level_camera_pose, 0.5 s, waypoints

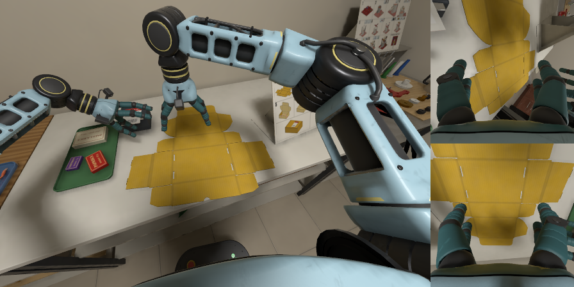R -89 296 334, 0 100 0, -98 0 -18, 112, tips 19 -66 131, 19 66 131, -19 66 131, -19 -66 131. L -276 358 396, 69 68 23, 71 -71 -1, 112, tips 19 66 131, 19 -66 131, -19 -66 131, -19 66 131. Base. Head -10 50. Camera 502, 0 77 64, 100 0 0
R478574334500600500402500482112t500500500i500500500m500500500r500500500 L431590349569568523571429499112t500500500i500500500m500500500r500500500 B500500500 E500500

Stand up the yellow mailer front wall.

R479584339500600501401500483105t500507502i500490503m500490503r500510503 L432598349569568523571429499096t500488500i500512500m500512500r500488500
